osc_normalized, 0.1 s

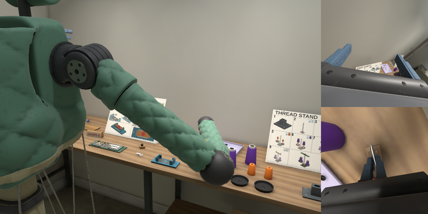R 619 -541 27, -9 -15 -98, -88 48 0, 9. L 759 456 679, 71 -69 -13, -63 -71 33, 110. Base. Camera -615 -808 711, 87 39 -29, 41 -91 -1

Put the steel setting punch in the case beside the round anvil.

[0.000, 0.000, 0.041, 0.000, 0.000, 0.000, 0.99, 0.000, 0.000, 0.000, 0.000, 0.000, 0.000, -1.00, 0.000, 0.000, 0.000]
